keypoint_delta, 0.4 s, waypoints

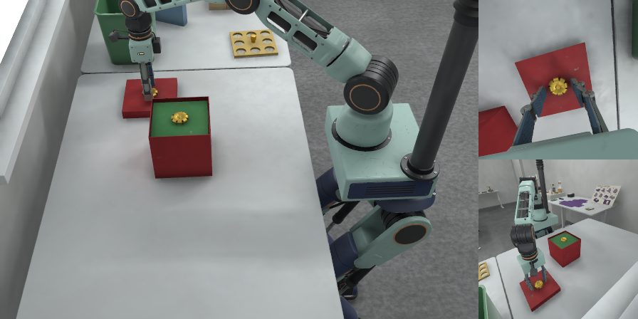R -275 1004 1301, 1 100 0, -5 0 100, 60. Base. Camera 1857, 0 71 70, 100 0 0

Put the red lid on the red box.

R500500499498500520500500482 B500500500
